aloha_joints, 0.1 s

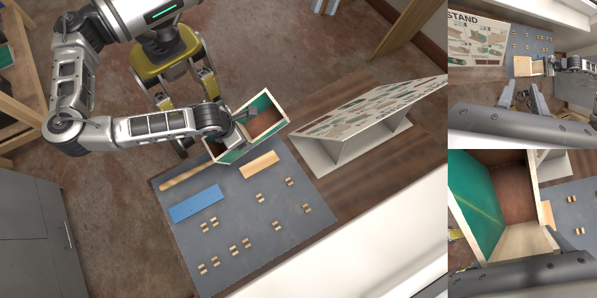R joints 94 26 -97 95 -79 60 -20, 458 9 161, 3 43 -90, 100 -9 -1, 87. L joints 106 59 -58 96 -67 102 32, 422 243 446, 30 -44 -85, -35 -87 34, 30. Torso joints 389. Base. Camera 686 -160 806, -32 15 -94, 56 83 -6
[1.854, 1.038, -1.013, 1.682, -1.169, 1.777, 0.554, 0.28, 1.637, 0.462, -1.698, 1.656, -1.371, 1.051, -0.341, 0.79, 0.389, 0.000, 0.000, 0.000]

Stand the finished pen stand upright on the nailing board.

[1.853, 1.039, -1.013, 1.684, -1.168, 1.777, 0.555, 0.28, 1.734, 0.323, -1.759, 1.558, -1.360, 1.266, -0.255, 0.43, 0.389, 0.000, 0.000, 0.000]
